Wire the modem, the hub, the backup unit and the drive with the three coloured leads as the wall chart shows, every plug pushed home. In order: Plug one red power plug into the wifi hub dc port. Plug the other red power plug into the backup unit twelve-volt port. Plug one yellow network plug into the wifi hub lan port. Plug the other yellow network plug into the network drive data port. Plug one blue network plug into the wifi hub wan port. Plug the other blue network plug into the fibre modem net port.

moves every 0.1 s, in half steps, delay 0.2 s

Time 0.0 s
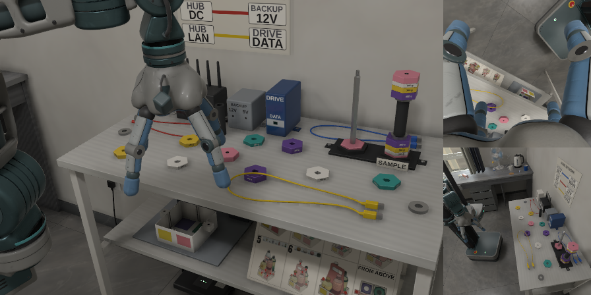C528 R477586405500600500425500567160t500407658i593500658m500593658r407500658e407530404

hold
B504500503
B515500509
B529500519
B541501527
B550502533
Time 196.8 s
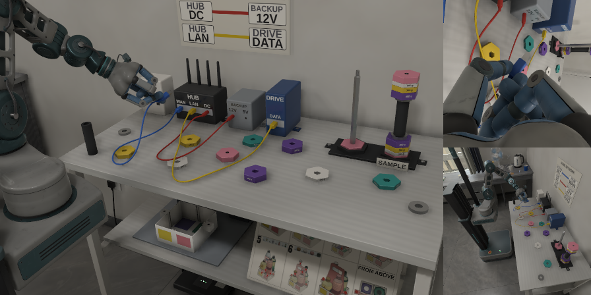C528 R445621563579561508541457420000t500479661i477500591m500484619r508500642e368535513

R446530580466480488500
R453538575466480488500
R458544574468482488500
R466550572469484491500
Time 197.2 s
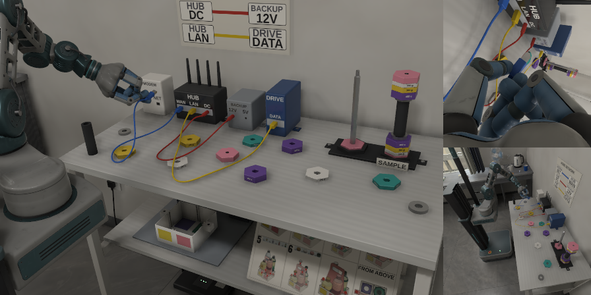C528 R431626580584554506547434441000t500479661i477500591m500484619r508500642e362544530

R474552566471486491500
R484548558477488493500
R491542553483490494500
R502536546488492497500
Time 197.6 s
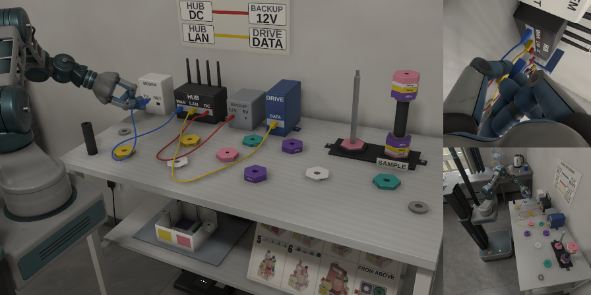C528 R424637595587549503547420463000t500479661i477500591m500484619r508500642e357560547

R509532541494496499500
R514526536
R515522530
R512512519
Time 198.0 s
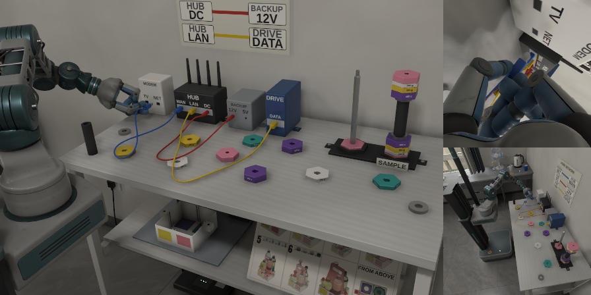C528 R425644605588547503546416471000t500479661i477500591m500484619r508500642e357573555

R504504507
hold
R500500500500498500500
hold
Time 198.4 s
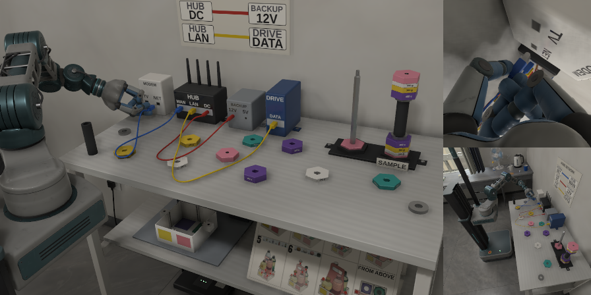C528 R426646608588547503546416471000t500479661i477500591m500484619r508500642e359578558

hold
hold
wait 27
R503498505498502500500
R504498511498506500500
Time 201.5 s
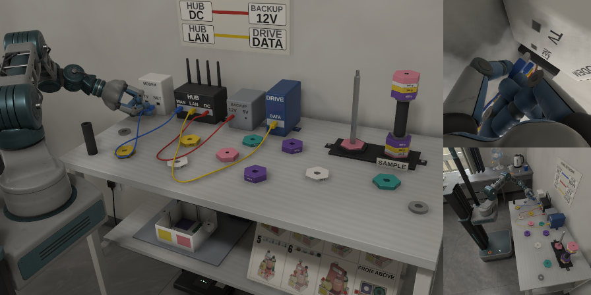C528 R426646608588547504546416471000t500479661i477500591m500484619r508500642e359577558

R505500514498506500500
R505500512496506499500
hold
hold
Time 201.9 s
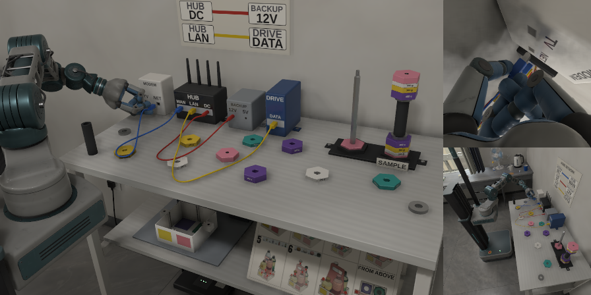C528 R427646610588547500545416471000t500479661i477500591m500484619r508500642e360581560

hold
hold
hold
hold
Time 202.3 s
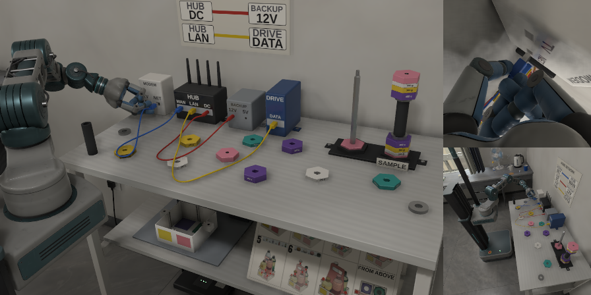C528 R427646611588547498544415471000t500479661i477500591m500484619r508500642e361584561

hold
hold
hold
R500500500
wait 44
R501500502
R501502504
R503502505
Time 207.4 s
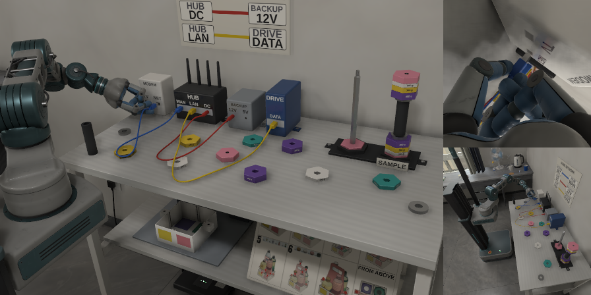C528 R427646611588547498544415471000t500479661i477500591m500484619r508500642e361584561

R505500505
R504500507
R506500510
hold
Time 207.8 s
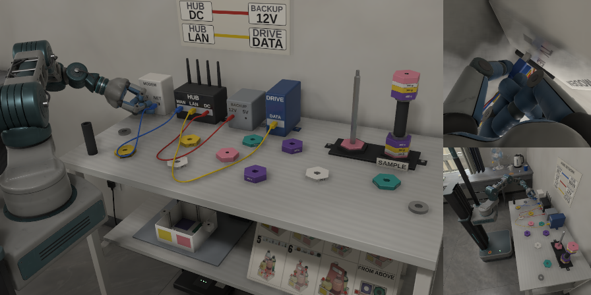C528 R428646611588547498544415471000t500479661i477500591m500484619r508500642e361586562

hold
hold
hold
hold
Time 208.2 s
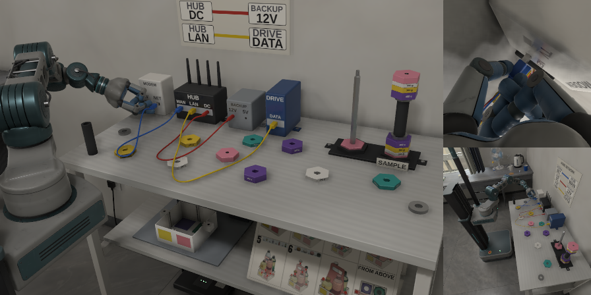C528 R428647612588547498544415472000t500480660i477500591m500484618r508500642e361587562

hold
hold
hold
hold
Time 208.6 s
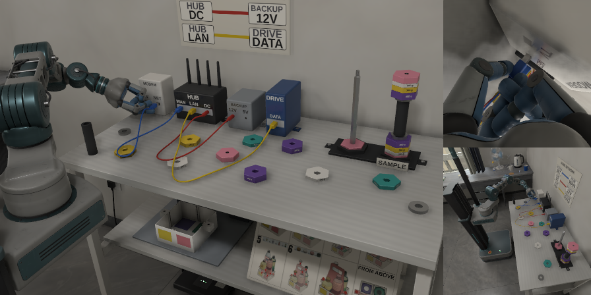C528 R428647612588547498544415472000t500480660i477500591m500484618r509500641e362587562

hold
hold
hold
hold
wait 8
